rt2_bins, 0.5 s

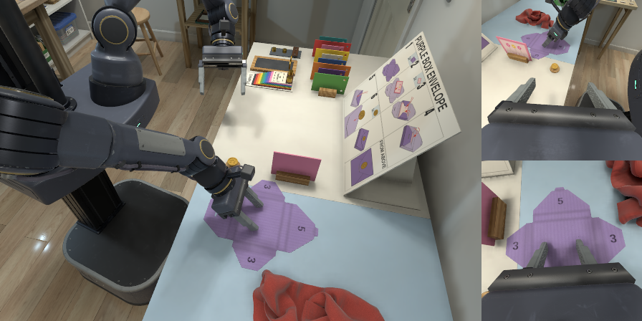R 588 -26 17, 60 13 -79, 21 -98 0, 56. L 371 228 149, 36 -74 -57, -90 -43 0, 104. Base. Camera 715 -389 650, -28 60 -75, 90 43 1

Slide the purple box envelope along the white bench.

0 103 107 126 128 128 128 124 128 128 128 128 128 128 14 128 128 128
